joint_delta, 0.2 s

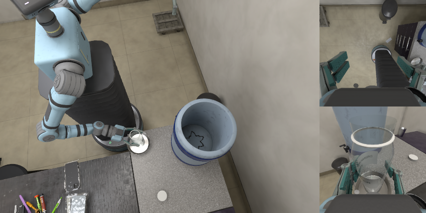R joints -49 18 108 -92 -27 119, 231 -368 922, 86 -35 -37, -38 -93 0, 66. L joints 105 0 3 0 -107 0, 552 212 1276, 0 0 -100, 0 -100 0, 120. Torso joints 493. Camera 304 -638 2002, 8 37 -92, 98 -22 0

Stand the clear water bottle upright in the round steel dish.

R521487453437507559495 L499500502500499500500
